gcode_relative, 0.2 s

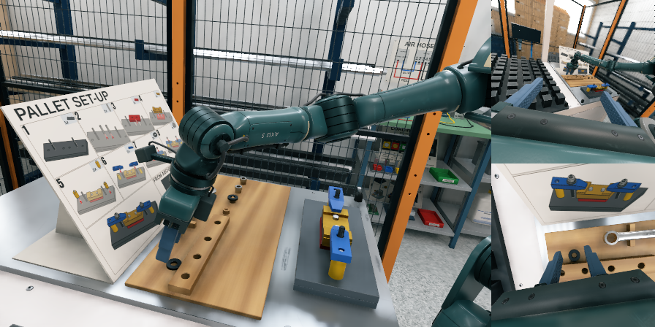R 639 -353 50, 22 -17 -96, -57 -82 2, 42. L 439 278 287, 31 -95 -7, -95 -31 3, 110. Base. Camera 751 78 376, -46 -81 -37, -88 46 8

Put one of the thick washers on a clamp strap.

T1 G91 G1 X-0.2 Y0.2 Z-1.1
